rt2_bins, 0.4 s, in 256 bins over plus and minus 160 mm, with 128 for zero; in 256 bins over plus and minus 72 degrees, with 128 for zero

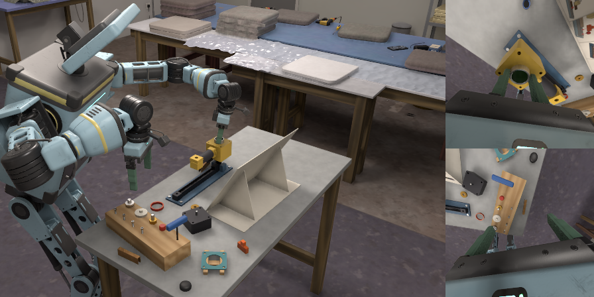R 419 -305 315, 0 0 -100, 0 -100 0, 110. L 541 271 159, -17 -2 -98, 10 -100 0, 40. Base. Camera 854 -1395 1042, -15 86 -48, 98 19 2

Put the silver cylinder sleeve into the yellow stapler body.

0 128 128 128 128 128 128 0 128 128 128 128 128 128 137 128 128 128
